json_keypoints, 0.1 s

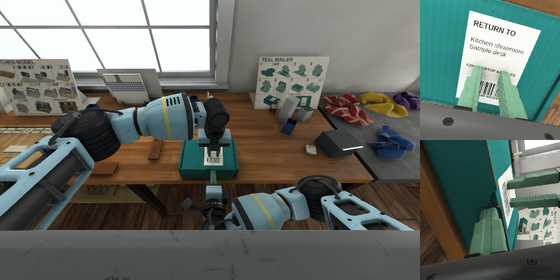R 409 -13 862, 96 0 -26, 26 0 96, 0. L 491 -15 886, 0 0 -100, 0 -100 0, 22. Base. Head 0 50. Camera 164 0 1361, 64 0 -77, 0 -100 0
{"right": {"points": [293.7, -12.2, 893.9, 406.9, -12.5, 852.8, 412.1, -12.5, 872.0]}, "left": {"points": [490.8, -15.1, 1006.3, 491.1, -35.8, 886.2, 491.1, 6.1, 886.3]}, "base": [0.0, 0.0, 0.000], "head": [0.000, 0.873]}

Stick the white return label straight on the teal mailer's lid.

{"right": {"points": [295.2, -12.3, 894.0, 408.3, -12.6, 852.8, 413.6, -12.6, 872.1]}, "left": {"points": [471.8, -15.7, 1003.7, 471.0, -36.0, 883.6, 471.0, 6.0, 883.8]}}
